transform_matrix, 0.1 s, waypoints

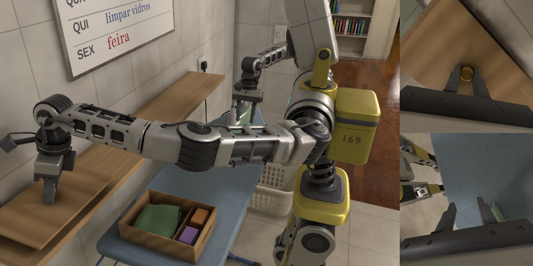R 286 -201 1050, 1 26 -96, 100 -5 0, 44. L 581 509 1166, 23 12 -97, 47 -88 0, 25. Base. Camera 57 941 1653, 30 -81 -50, -94 -33 -2
right matrix: 0.053 0.999 0.011 0.286 0.963 -0.054 0.265 -0.201 0.265 -0.004 -0.964 1.050; gripper: 0.044
left matrix: 0.854 0.466 0.232 0.581 0.450 -0.885 0.120 0.509 0.261 0.001 -0.965 1.166; gripper: 0.025
base: 0.000 0.000 0.000

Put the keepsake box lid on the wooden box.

right matrix: 0.053 0.999 0.014 0.286 0.961 -0.055 0.269 -0.201 0.270 0.000 -0.963 1.050
left matrix: 0.853 0.467 0.232 0.563 0.451 -0.884 0.121 0.505 0.262 0.002 -0.965 1.181; gripper: 0.000
